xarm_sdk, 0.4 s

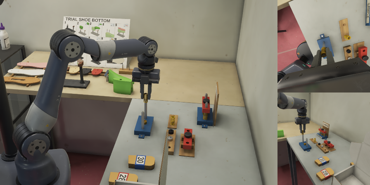R 515 209 135, 0 1 -100, 95 -31 -1, 18. Base. Camera 287 -1069 821, 14 88 -46, 99 -15 0
arm.set_servo_cartesian([515.2, 208.8, 134.8, -179.6, -0.4, 71.7])
arm.set_gripper_position(137)
base.move(0.0, 0.0, 0.0)

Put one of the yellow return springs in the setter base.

arm.set_servo_cartesian([515.4, 208.8, 90.3, -179.6, -0.4, 71.7])
arm.set_gripper_position(3)
base.move(-0.1, -0.1, 0.0)
